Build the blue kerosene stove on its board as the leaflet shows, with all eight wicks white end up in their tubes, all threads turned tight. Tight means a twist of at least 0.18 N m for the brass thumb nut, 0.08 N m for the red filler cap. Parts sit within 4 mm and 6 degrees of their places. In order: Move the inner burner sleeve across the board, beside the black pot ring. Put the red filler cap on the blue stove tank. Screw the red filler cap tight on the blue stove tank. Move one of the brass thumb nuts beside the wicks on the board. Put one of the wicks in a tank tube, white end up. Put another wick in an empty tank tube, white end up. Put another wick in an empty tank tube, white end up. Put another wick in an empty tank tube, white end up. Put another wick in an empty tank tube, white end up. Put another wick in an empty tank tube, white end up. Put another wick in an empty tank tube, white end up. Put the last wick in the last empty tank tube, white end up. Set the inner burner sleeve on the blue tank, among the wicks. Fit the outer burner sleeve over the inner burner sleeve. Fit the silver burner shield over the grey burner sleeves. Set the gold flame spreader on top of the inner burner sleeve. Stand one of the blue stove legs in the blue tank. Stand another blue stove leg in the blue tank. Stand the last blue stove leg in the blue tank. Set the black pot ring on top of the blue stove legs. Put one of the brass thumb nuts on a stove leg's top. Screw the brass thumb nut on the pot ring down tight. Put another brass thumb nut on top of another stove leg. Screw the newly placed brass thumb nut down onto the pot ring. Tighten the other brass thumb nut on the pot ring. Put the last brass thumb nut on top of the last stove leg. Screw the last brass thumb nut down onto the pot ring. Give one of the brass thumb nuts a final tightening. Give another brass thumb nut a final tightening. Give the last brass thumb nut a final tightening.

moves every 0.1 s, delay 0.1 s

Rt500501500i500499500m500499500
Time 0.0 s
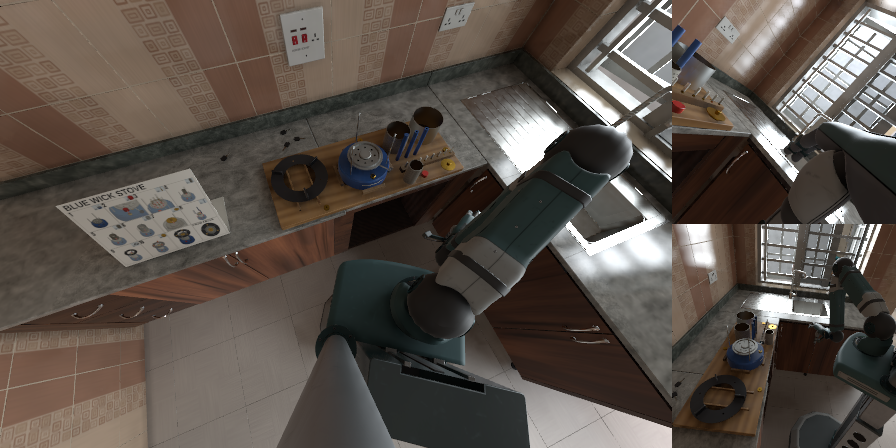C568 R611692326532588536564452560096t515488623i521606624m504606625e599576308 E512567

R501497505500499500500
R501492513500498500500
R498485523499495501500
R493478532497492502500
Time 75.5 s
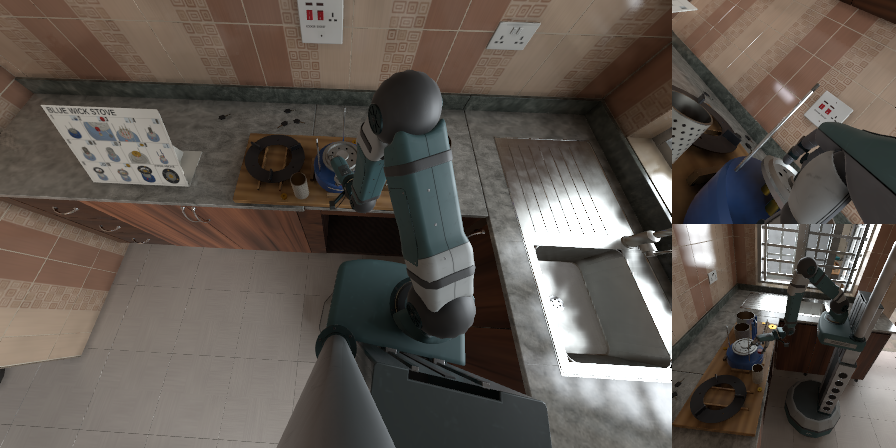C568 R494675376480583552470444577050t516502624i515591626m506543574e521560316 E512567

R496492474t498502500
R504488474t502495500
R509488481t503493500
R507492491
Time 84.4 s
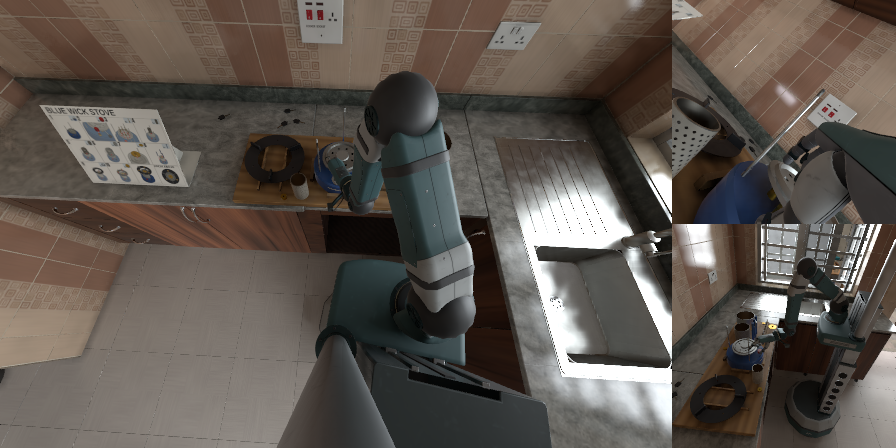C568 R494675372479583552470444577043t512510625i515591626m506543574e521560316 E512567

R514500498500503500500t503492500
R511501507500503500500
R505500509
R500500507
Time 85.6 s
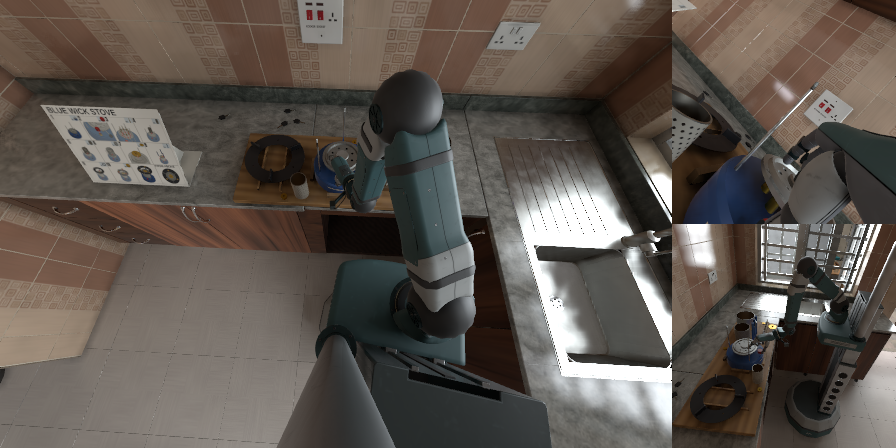C568 R496676377481583552472445578058t519495624i515591626m506543574e522560317 E512567

R486499496502496500500t493516501
R489497483501496500500t494511500
R496492473500497500500t500499500
R503488475t503494500
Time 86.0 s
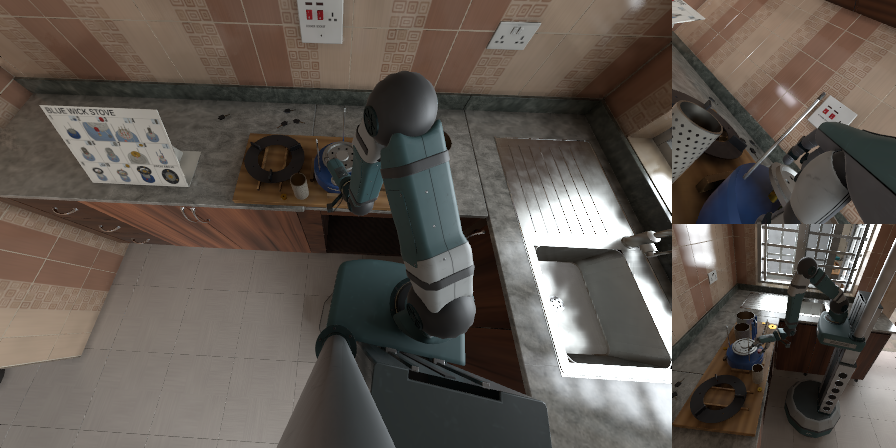C568 R492675372479583552469444577043t512510625i515591626m506543574e520560315 E512567

R509488482500500500500t503493500
R507492491t502495500
hold
hold
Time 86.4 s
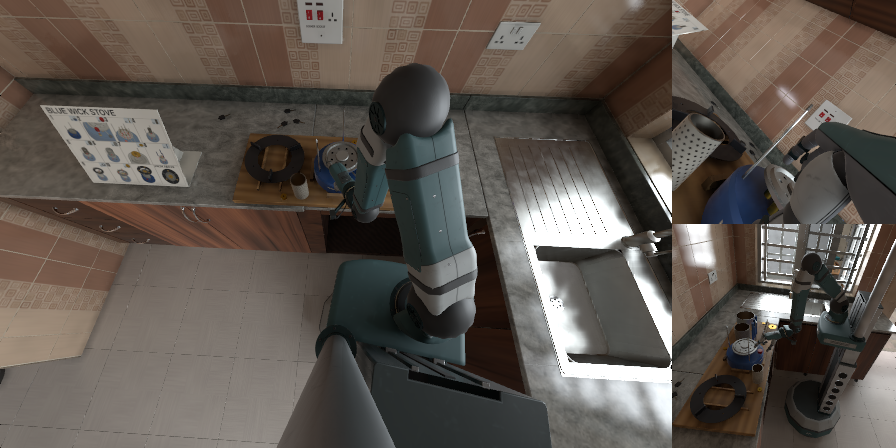C568 R495671366479583552468444576050t515503625i515591626m506543574e521555312 E512567

R500500500
R501500501
R504504504500501500500
R508509507500502500500
R509511508500503500500
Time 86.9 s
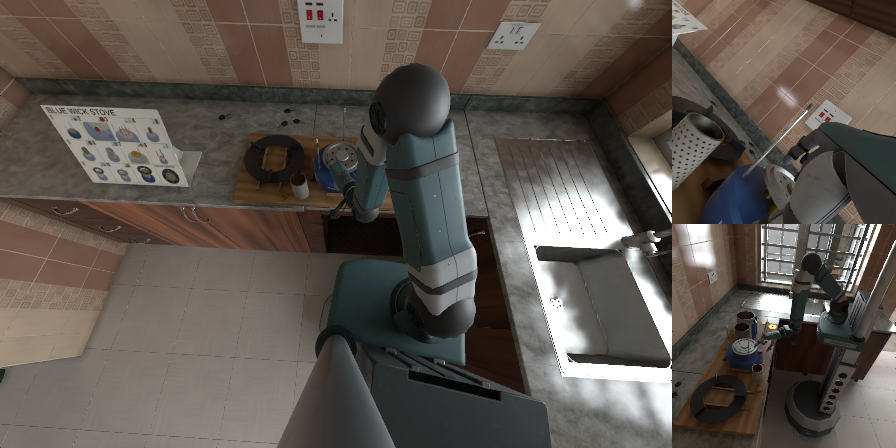C568 R495671367479583552469444577050t515502625i515591626m506543574e521556312 E512567

R511511509500503500500
R520507515500506500500
R528503521500508500500
R518500520
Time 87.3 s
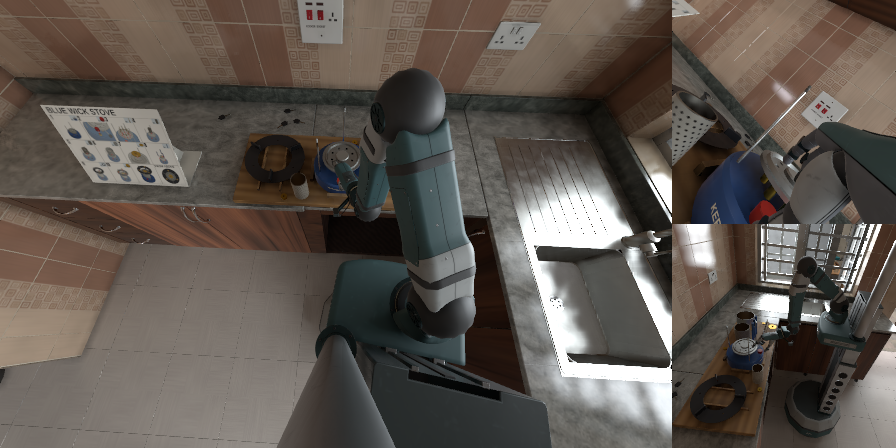C568 R501675371482583553473444578050t515502625i515591626m506543574e524560317 E512567

R502499513
R493499502500499500500
R491499495501498500500
R490500493501497500500
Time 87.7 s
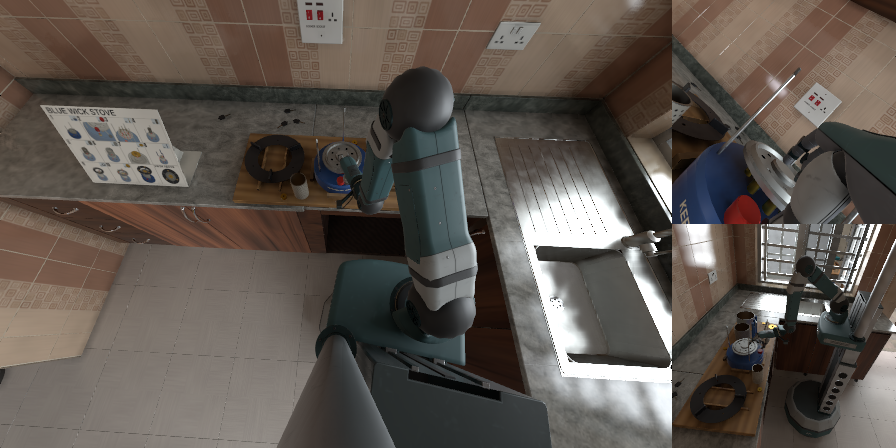C568 R504675376484583554476444579052t512500624i515591626m506543574e526560318 E512567

R489500493500497500500t506502500
R487500496500497500500t509503501
R487500500500498501500t509505501
R489500505500498501500t507507501
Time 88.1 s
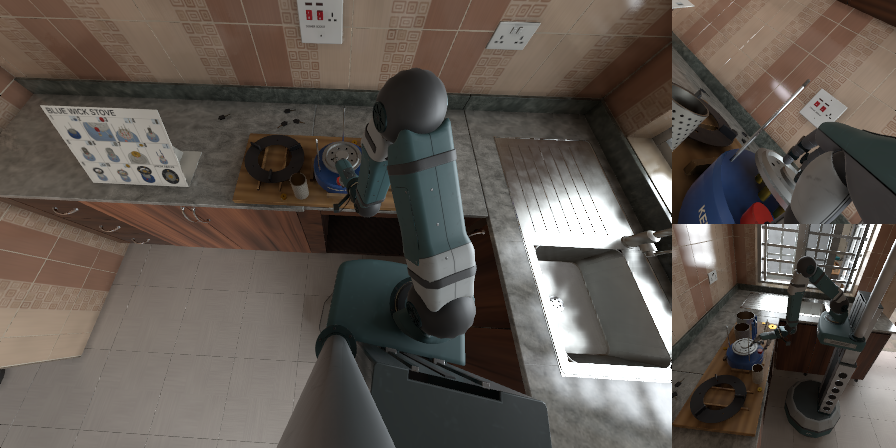C568 R499675374482583553472444578055t513498624i515591626m506543574e523560317 E512567

R490500508
R492500510t501507501
R494500509t498505500
R492500502500498500500t497503500
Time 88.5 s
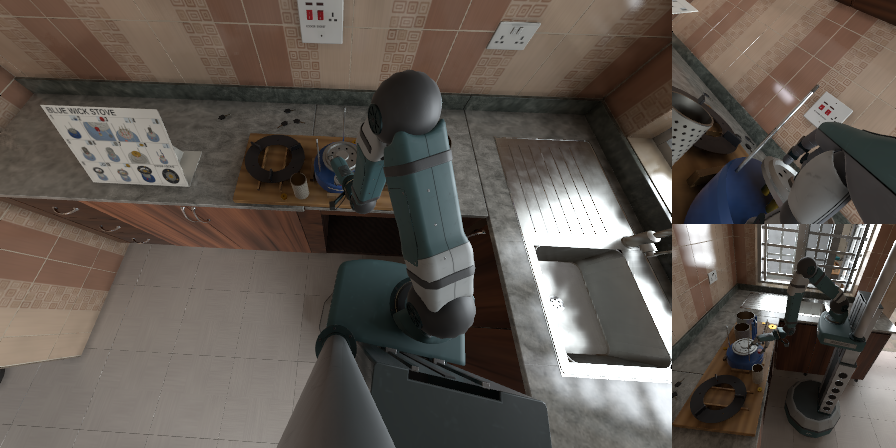C568 R496675376480583553471444578049t520503625i515591626m506543574e522560317 E512567

R492500492t496501500
R506500482500500500500t497497500
R520500477500502500500t498496500
R517500487
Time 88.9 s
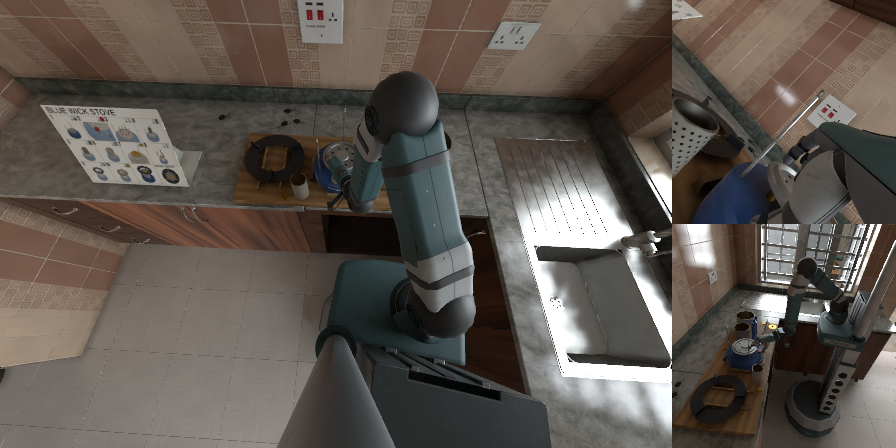C568 R495675374480583552470444577047t517505625i515591626m506543574e521560316 E512567

R506500502500501500500t499498500
R500500510500501500500
R500500511
R499500508
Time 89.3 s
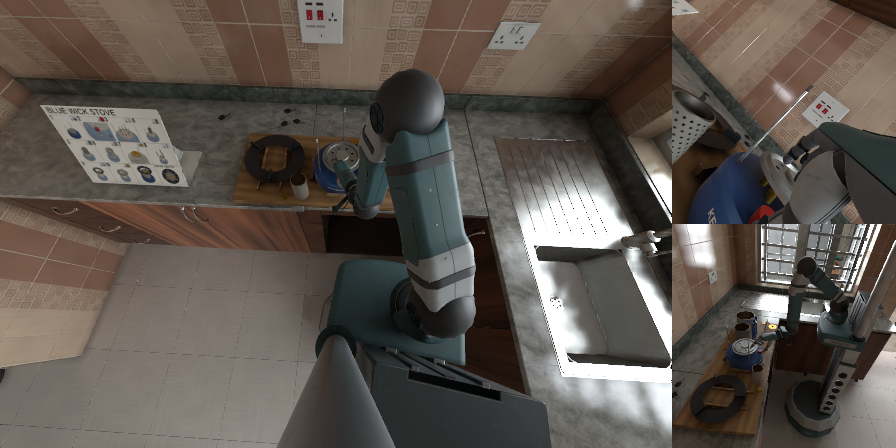C568 R499675372481583553472444578051t515502625i515591626m506543574e523560316 E512567

R497500506
R495500505501499500500t498504500
R495500506t498506500
R495500507t498508501
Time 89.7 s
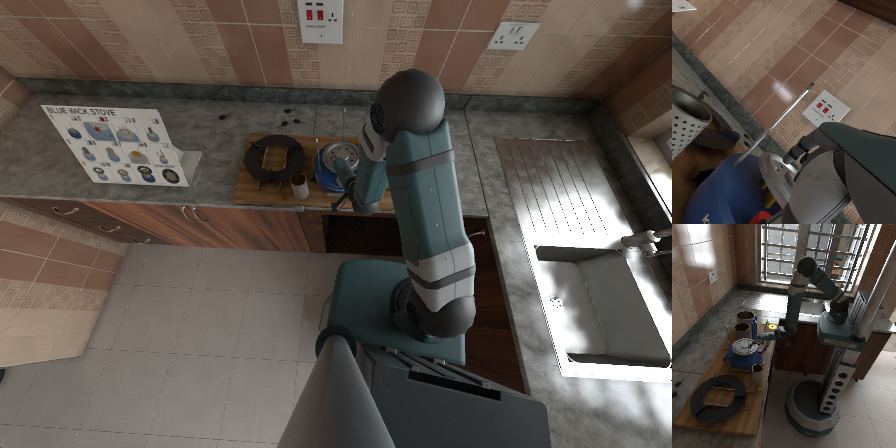C568 R498675375481583553472444578056t516496624i515591626m506543574e522560317 E512567

R495500508t498510501
R495501508t497511501
R495500508t496513501
R490500503501498500500t494514501
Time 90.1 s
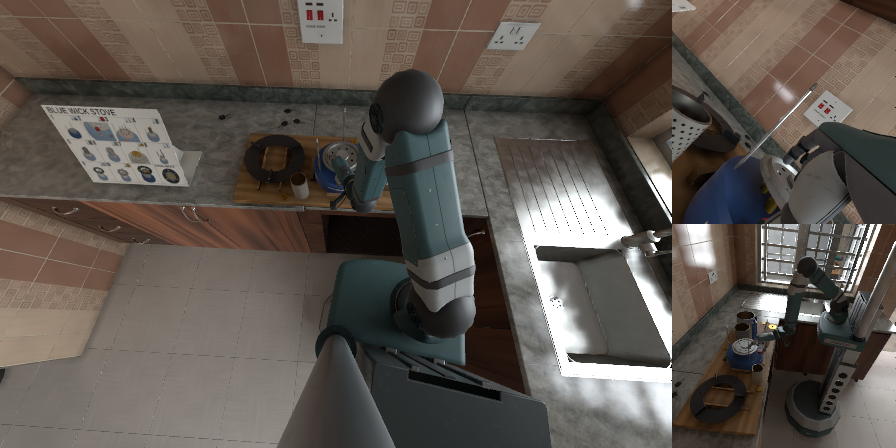C568 R496675377481583552472444578057t519496624i515591626m506543574e522560317 E512567

R487500496501497500500t493515501
R494500486t493510500
R505500481t499500500
R512500488501501500500t502494500
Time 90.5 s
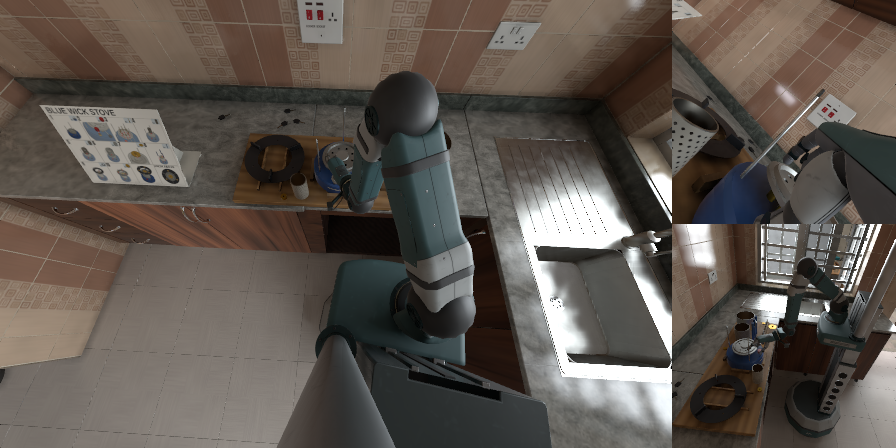C568 R493675374479583552470444577043t513509625i515591626m506543574e521560316 E512567

R515500499500503500500t503492500
R511500506500503500500
R505500509
R499500507t500499500
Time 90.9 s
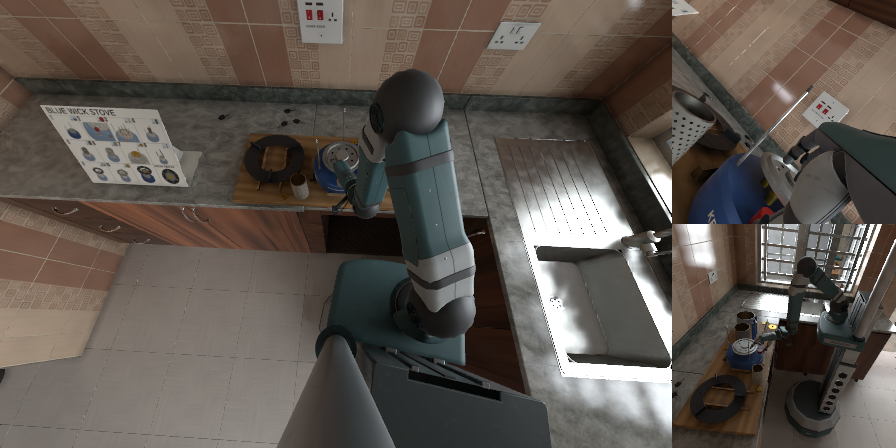C568 R498675372481583553472444578050t515503625i515591626m506543574e522560316 E512567

R496500506t498501500
R495501506500499500500
R495501506t498504500
R495501507t497506500
